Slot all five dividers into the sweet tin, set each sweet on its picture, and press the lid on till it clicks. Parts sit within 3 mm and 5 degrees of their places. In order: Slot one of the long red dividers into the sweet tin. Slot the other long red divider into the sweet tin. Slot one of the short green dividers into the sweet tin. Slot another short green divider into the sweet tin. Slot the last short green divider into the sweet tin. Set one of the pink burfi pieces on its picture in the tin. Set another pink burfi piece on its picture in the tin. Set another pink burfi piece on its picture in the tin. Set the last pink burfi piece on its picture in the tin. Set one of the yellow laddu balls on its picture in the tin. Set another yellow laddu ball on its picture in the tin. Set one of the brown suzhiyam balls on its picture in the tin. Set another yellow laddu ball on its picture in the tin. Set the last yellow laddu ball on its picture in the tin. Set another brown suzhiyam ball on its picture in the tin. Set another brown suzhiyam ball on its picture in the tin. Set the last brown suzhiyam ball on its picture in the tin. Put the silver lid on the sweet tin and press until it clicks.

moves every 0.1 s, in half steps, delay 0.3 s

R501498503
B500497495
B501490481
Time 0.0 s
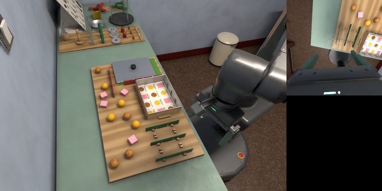C550 R549621322500600500444500583110e614530380

R499500502 B501480463
B501472448
B501467439
B502466437
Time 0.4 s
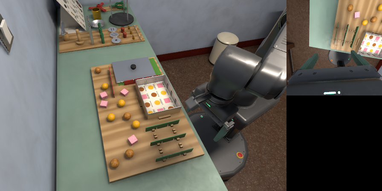C550 R545620327500600500448500585110e612530382

B502469441
B501474450
B500482465
B500492484
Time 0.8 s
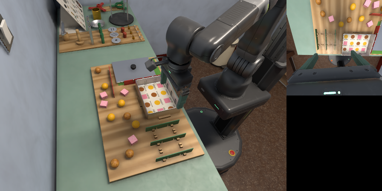C550 R523621359500600500464500593110e600530399

hold
hold
hold
hold
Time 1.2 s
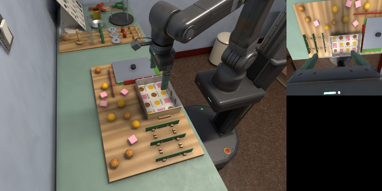C550 R515621375500600500472500596110e594530411

hold
hold
hold
hold
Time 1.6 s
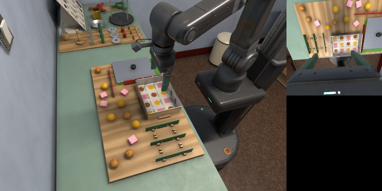C550 R515621374500600500472500596110e594530410

hold
R501506514500500500460
R500514532500500500460
R501526558500500500460
R502536580
R501544596500500500460
R501546600500500500460
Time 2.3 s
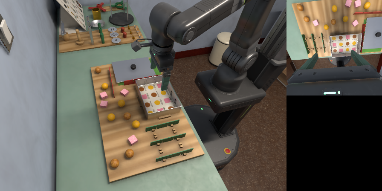C550 R515622377500600500472500596110e594530411

R501546600500500500460
R501548598502500502460
R501552596502500502460
R499558592
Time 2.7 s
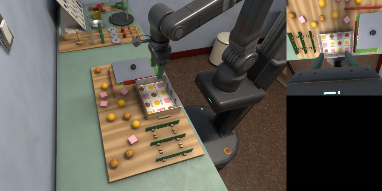C550 R515631396501600499472501596070e594529416

R499566586
R500576576
R501584558
R502584540
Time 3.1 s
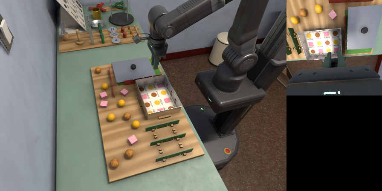C550 R515643417500600499472501596020e590530420

R501566520
R502542506
R502520500
hold
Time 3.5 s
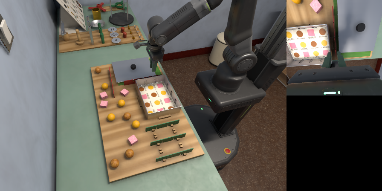C550 R515661431500600500472500596020e577534422

hold
hold
hold
hold
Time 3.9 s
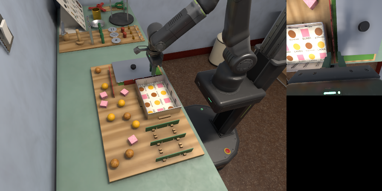C550 R515667431500600500472500596020e572536422

R502498500
hold
hold
R502498500
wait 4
R492504496500502500500
R484510491
R488520493500502500500
R494528498
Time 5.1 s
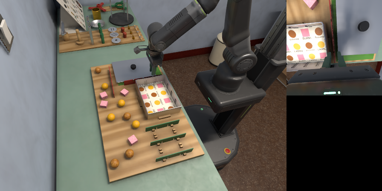C550 R515667432500600500472500596020e572536422

R500530498
R500526498
R502514500
hold
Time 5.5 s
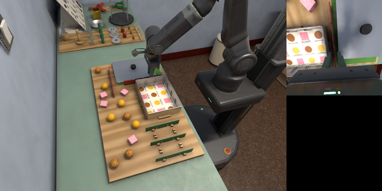C550 R512671430500600500473500596020e567538421

hold
R502498500500500500480
R502500500
hold
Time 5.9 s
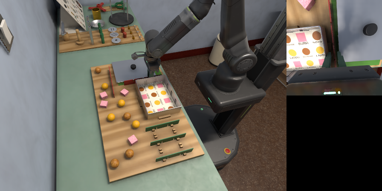C550 R512675430500600500473500596020e564540420

hold
hold
hold
hold
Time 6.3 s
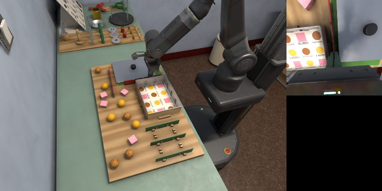C550 R512675430500600500473500596002e564540420

hold
R502482500
R502462498500502500500
R502434492500508500500
R503414482500516500500
R506418462500538500500
R507436440500562500500
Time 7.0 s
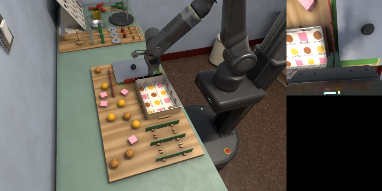C550 R512671430500600500474500596002e567538421

R508460428500574500500
R508478426498576500500
R508490426498576500500
R508496426498578500500
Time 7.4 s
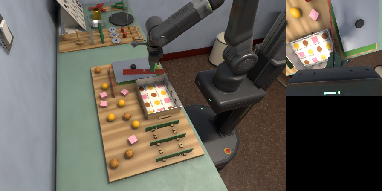C550 R513655422500600500502500600002e581533419

R508502424498578500500
R508504426500576500500
R508508428500574500500
R508512434498570500500
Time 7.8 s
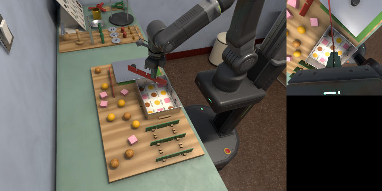C550 R515652406500600500556500583002e584532414

R507516452498552500500
R505518474500530500500
R503510490500514500500
hold
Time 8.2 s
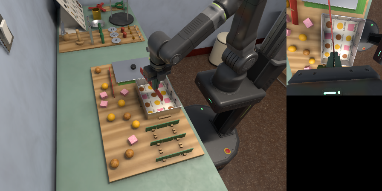C550 R516654390500600500591500541002e583533408

hold
hold
R502500500
hold
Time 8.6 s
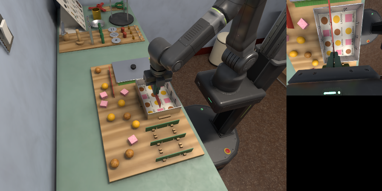C550 R516656387500600500596500527002e581534406

R502500502
R502500502
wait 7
R500512502504498502505
R500526504508498504500
R500526502508500502500
R502518500504500502500
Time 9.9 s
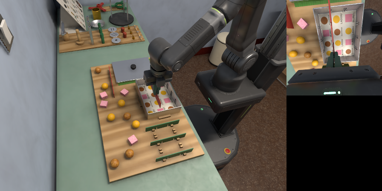C550 R516656387500600500596500528002e581534406

R502512496
R504510494
R502510496498500500500
R502512500494500498500
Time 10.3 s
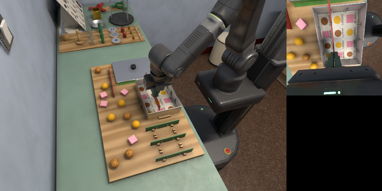C550 R516661387499600505596500528002e578536403

R500518502492500498500
R500524504494500498500
R502530504
R502534502498500500500
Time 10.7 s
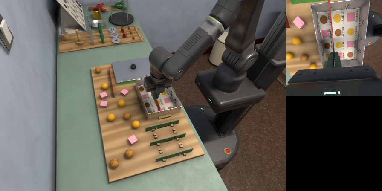C550 R517664386499600503596500528002e577537402

R502530502
R502522502
R502512500
hold
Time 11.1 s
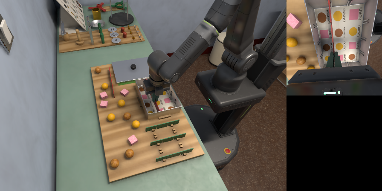C550 R516671386500600500596500529002e572540400

hold
R502500500500500500514
hold
hold
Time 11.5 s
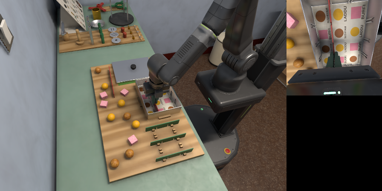C550 R516674387500600500596500528002e570541399

hold
hold
hold
hold
hold
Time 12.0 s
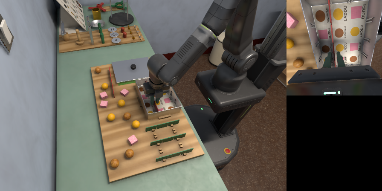C550 R516674386500600500596500528016e570541399

hold
hold
R500498502
hold
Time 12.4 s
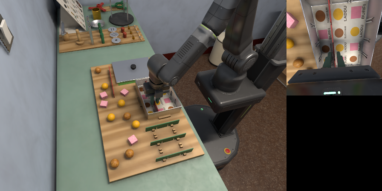C550 R516674386500600500596500528016e570541399

hold
hold
hold
hold
hold
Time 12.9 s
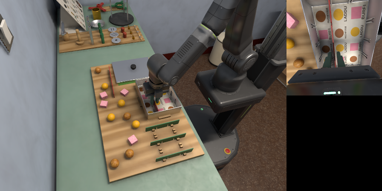C550 R516674387500600500596500528016e570541399

R502496502
R502484502
R500470502
R496454504
R488444507500500500503
R459450520500502500500
R430464534
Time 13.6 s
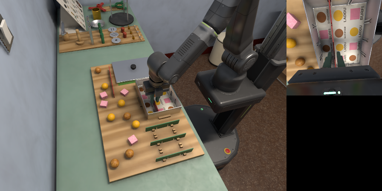C550 R516671387500600500596500528016e572540401

R412480541500502500500
R407488545500502500500
R405494545500504500500
R405498545
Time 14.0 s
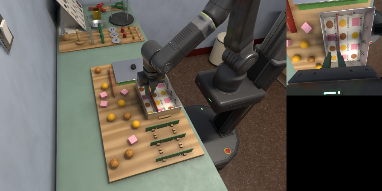C550 R507661391500600500596500528019e573538405

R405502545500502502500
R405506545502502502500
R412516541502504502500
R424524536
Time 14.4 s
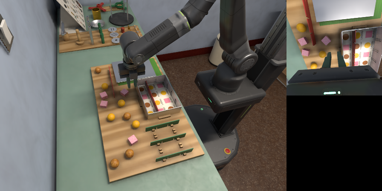C550 R486659400501600499597499526019e560545408

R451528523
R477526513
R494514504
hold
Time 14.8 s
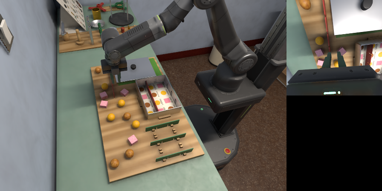C550 R467663409500600500597500524019e546555411

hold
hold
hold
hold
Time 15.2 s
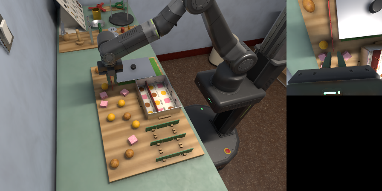C550 R464666411500600500597500524019e542558411

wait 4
R497502516
R492504536
R485510557
R480514567498502500500
R485524557
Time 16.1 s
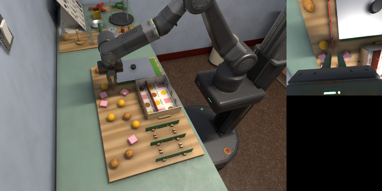C550 R463667412500600500597500524019e542558412

R492532536500500500500
R497534514
R500532504
R502520500
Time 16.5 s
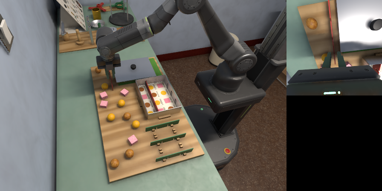C550 R460670425500600499597500523019e538562418

hold
hold
R502498498500500500481
hold
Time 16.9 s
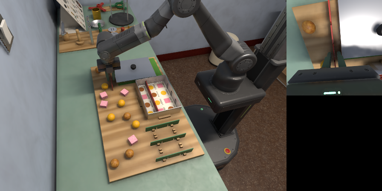C550 R459677427500600499597500523019e535565418

hold
hold
hold
hold
hold
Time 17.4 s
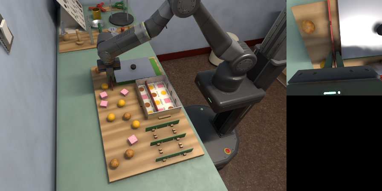C550 R459677427500600499597500523002e535565418

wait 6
R502498498
hold
hold
hold
R502482500
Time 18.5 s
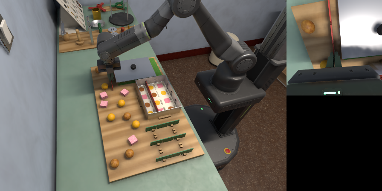C550 R459677426500600499597500523002e535565418

R504462498
R519436491
R537418482
R562422469
R580438458500498500500
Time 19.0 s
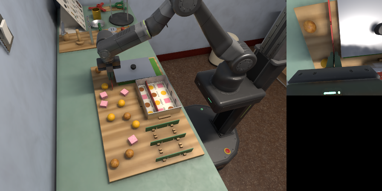C550 R459674426500600499597500523002e536563418

R593458451
R599472449500498498500
R601484447500498498500
R601492447500498500500
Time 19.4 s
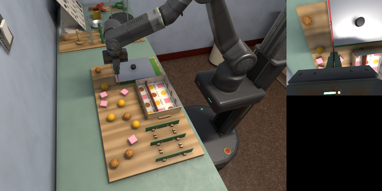C550 R471658420500600499597500524002e550550416

R603496448500498500500
R603498448500498498500
R603502448500498498500
R601504449500498500500
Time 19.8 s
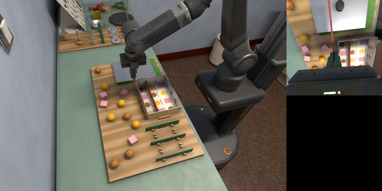C550 R493654409500600500597500525002e567540413

R597506451498498500500
R589510455498498500500
R564516467
R537518482500498498500
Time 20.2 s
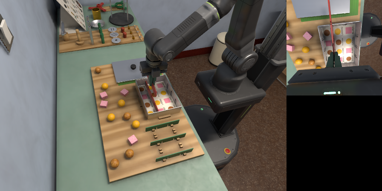C550 R515655397500600500596500527002e582533410

R516512493
hold
hold
hold
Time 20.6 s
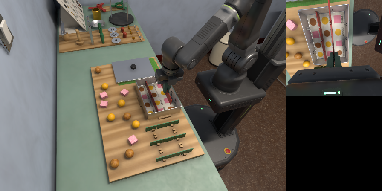C550 R529658390500600500596500528002e589531409

hold
hold
R500500502
hold
hold
R500498500
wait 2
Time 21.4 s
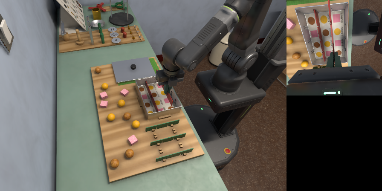C550 R529659390500600500596500528002e589531409

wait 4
R502514504504500502505
R502528506508500504500
R500528504508500504500
R500518502
R502512498
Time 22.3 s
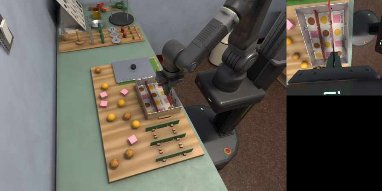C550 R529661390499600502596500528002e588532408

R504512494
R504512496498500500500
R502512500494500498500
R500516502492500498500
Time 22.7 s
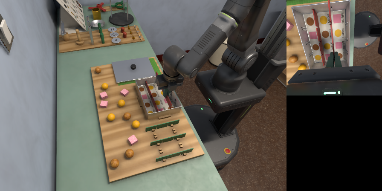C550 R529665390498600504596501528002e585533405

R500524502494500498500
R500532502
R500534502
R502530502
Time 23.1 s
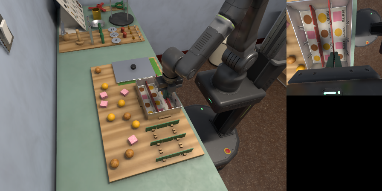C550 R529668390499600501596500528002e582534404

R502522502
R502512502
hold
hold
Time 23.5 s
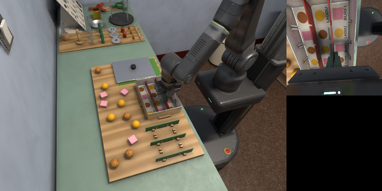C550 R529675390500600500596500528002e577537401

R500500500500500500513
hold
hold
hold
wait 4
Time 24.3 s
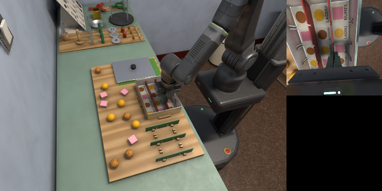C550 R529676390500600500596500528002e576538400

hold
hold
R502484500
R502468500
R502450502
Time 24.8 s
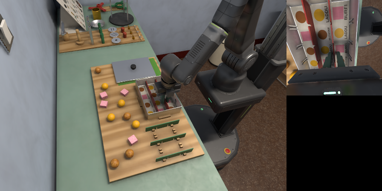C550 R529676390500600500596500528015e575538400

R502438498500496500509
R503442486500478500500
R502458472500460500500
R500474460500444500500
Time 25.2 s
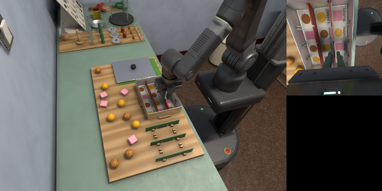C550 R529668390500600500596500528015e580535403

R501484452500432500500
R501492448500428500500
R501496448500428500500
R501498448500428500500
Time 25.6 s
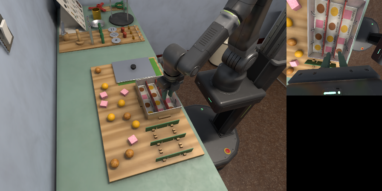C550 R529660383500600500581501559024e587532405

R501500450500430500500
R501504450500430500500
R501506450500428500500
R501516452500430500500
